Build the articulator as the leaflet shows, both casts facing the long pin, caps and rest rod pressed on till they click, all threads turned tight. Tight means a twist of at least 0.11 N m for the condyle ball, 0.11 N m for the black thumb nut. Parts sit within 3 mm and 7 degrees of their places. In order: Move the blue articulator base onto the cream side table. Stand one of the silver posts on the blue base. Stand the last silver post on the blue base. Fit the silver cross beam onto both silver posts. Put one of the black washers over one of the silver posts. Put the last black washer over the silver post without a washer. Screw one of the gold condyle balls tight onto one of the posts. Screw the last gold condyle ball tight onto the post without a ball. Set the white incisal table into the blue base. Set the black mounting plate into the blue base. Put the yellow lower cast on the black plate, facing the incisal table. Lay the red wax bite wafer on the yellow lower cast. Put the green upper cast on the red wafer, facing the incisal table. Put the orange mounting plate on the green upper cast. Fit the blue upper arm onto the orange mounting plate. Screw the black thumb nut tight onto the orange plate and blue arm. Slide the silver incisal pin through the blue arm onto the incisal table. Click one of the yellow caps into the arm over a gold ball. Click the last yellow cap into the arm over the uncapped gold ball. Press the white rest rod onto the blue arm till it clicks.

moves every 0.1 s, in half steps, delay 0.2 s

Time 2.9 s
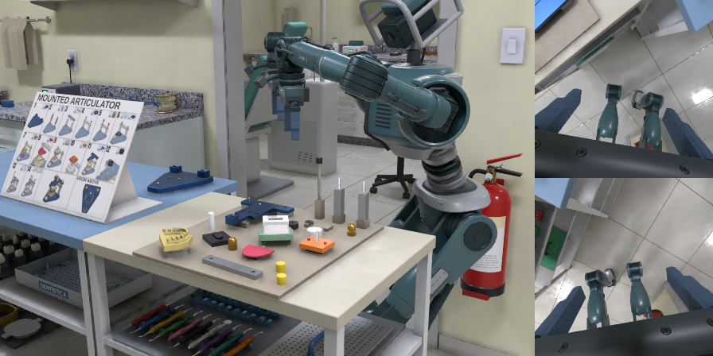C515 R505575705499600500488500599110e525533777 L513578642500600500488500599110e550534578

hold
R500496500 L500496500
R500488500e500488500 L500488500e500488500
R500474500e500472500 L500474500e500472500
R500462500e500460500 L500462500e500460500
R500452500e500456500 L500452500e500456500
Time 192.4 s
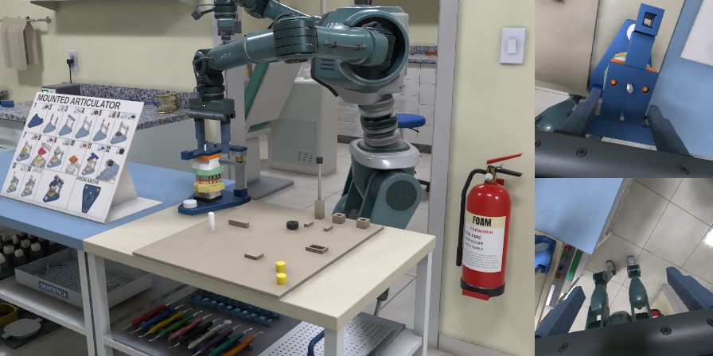C515 R468535706499600500492500600110e491493777 L464583621500600500418500557066e513513566

hold
L502476501
L506452495500504500500
L520442477500518500500e531476480
L539452455500530500500e555484463
L553486437500536500500e571506453
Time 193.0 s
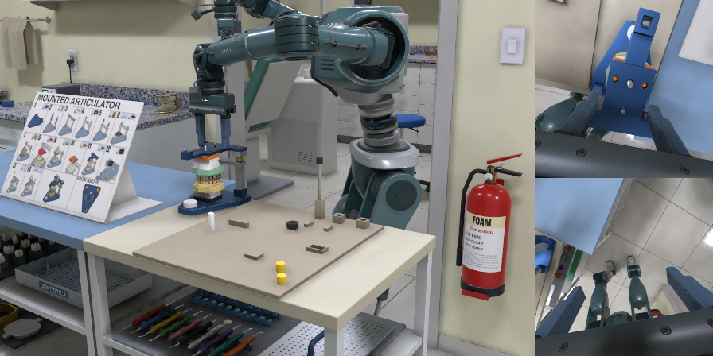C515 R468535706499600500492500600110e491493777 L464578620500600500418500558066e514511565

L560520428500538500472e582522450
L563542425501538498500e587530454
L563544425501536498500e589528462
L562546427498536499500
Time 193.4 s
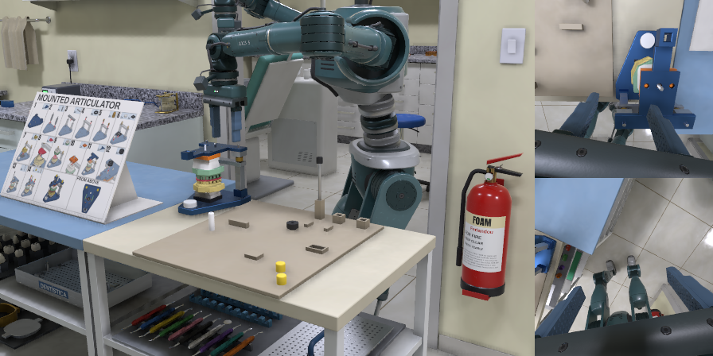C515 R468535706499600500492500600110e491493777 L475575608500600500435500576065e528511556

L562546429498538499500
L562546427500538500500
L562546427500538500500
L563546425498538499500
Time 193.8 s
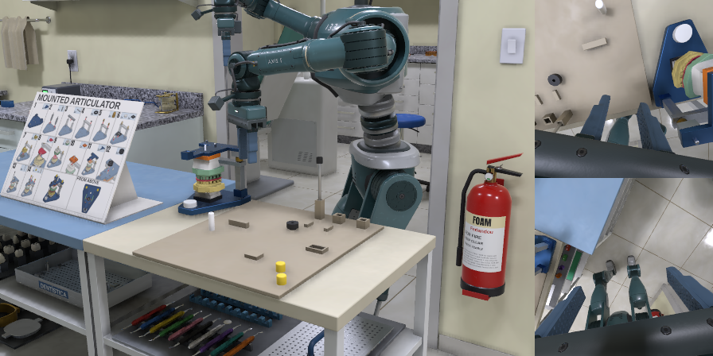C515 R468535706499600500492500600110e491493777 L488584592501600500459500591038e548518549

L562546427498538499500
L560548428498536499500
L557550432500536500500
L544546446500530500500
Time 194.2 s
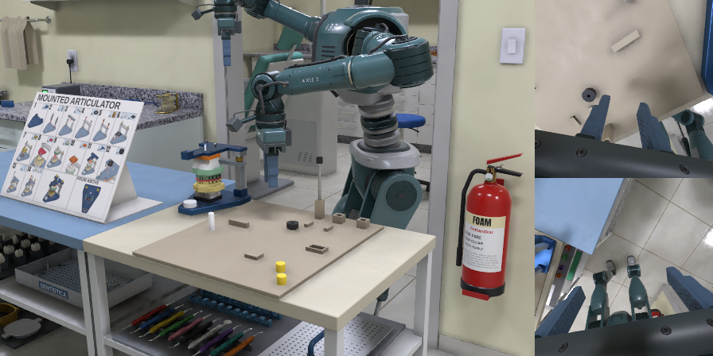C515 R468535706499600500492500600110e491493777 L501594577501600500486500599038e569524548

L527540466498522499500
L513526485498512499500
L504510495
hold
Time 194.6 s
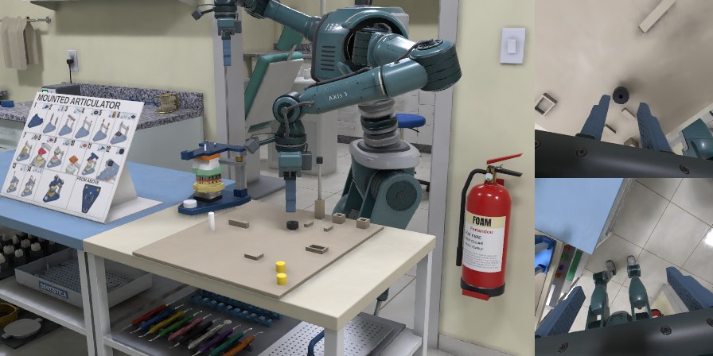C515 R468535706499600500492500600110e491493777 L511604565501600499507500600038e580525550

hold
hold
hold
L499520502
L499538502499502502500
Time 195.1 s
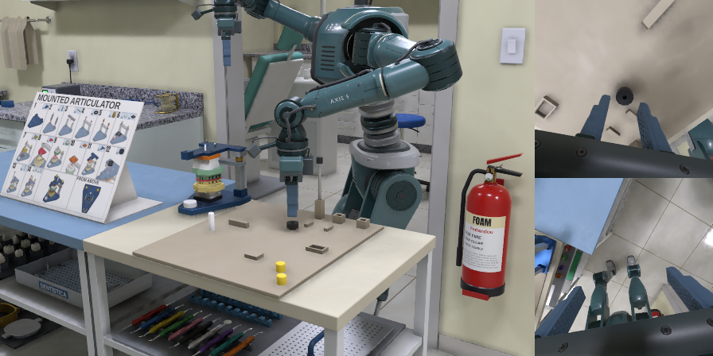C515 R468535706499600500492500600110e491493777 L512605565501600499509501600038e580525550

L500540500
L500532500
L500518500
hold
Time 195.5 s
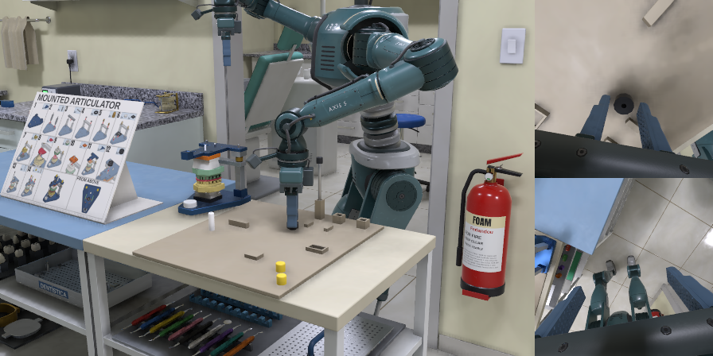C515 R468535706499600500492500600110e491493777 L511612565500600499510501599038e578525549

hold
L500500500500500500494
hold
hold
L500500500500500500494
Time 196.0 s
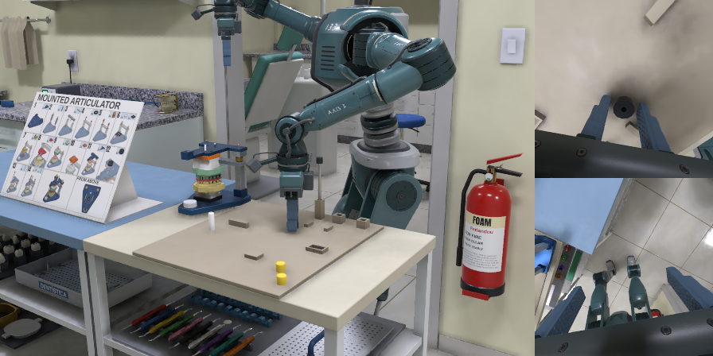C515 R468535706499600500492500600110e491493777 L512614565500600499510501599032e577525549

hold
L500500500500500500494
hold
L500500500500500500494
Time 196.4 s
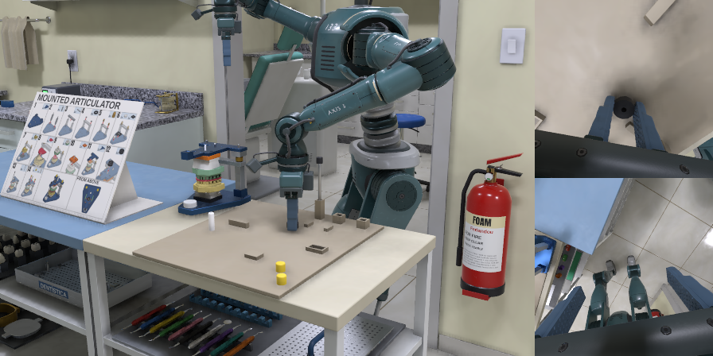C515 R468535706499600500492500600110e491493777 L512614565500600499510501599026e576525549

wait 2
L498478501500494500500
L494454506500486500500
L481434519500478500500
L465426533501470498500
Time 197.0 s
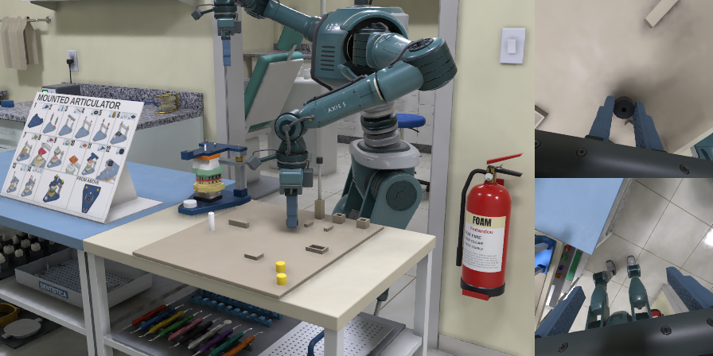C515 R468535706499600500492500600110e491493777 L511611565500600499507501600026e577525549

L449432549502466499500
L441446557502464501500
L435454562500464500500
L434458565500464500500
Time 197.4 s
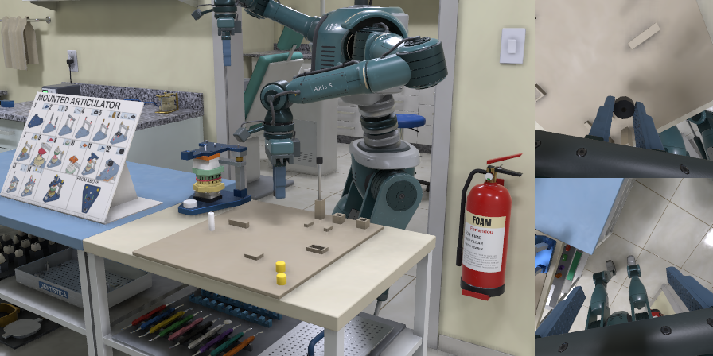C515 R468535706499600500492500600110e491493777 L503596573500600500484500599026e573524548

Re500498500 L432460565500464500500e402472505
L432462565500464500500
L432460565500464500500
L434462565502464501500
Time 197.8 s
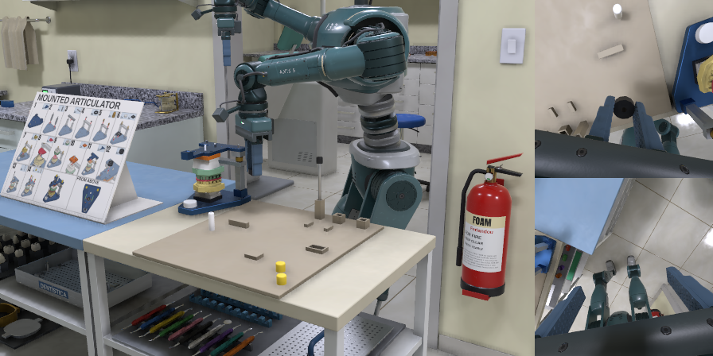C515 R468535706499600500492500600110e491493777 L488587587500600499459501591026e554520548

L433460563502464501500
L432460565502464501500
L431462567500464500500e418466544
L434468564499466502500
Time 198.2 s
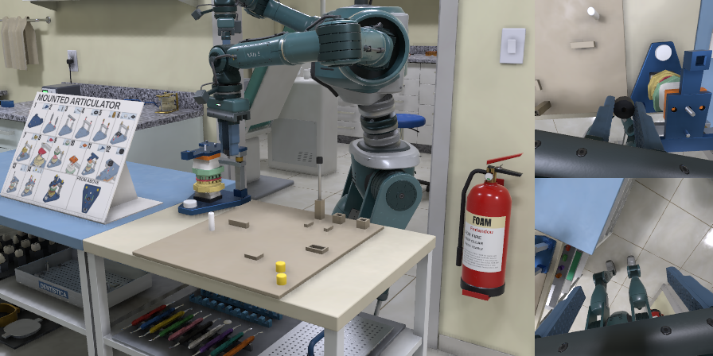C515 R468535706499600500492500600110e491493777 L474579601501600500436501577026e534514553

L447484551499472502500
L464500537500480500500
L480506517502488501500
hold
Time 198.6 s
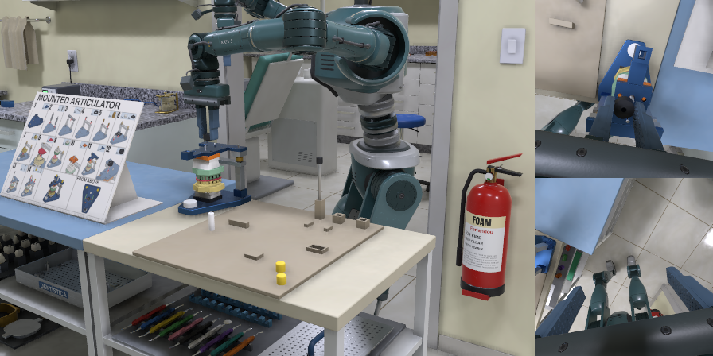C515 R468535706499600500492500600110e491493777 L461574613501600499420501560026e518509563

hold
hold
L502506501
L502510499498502499500
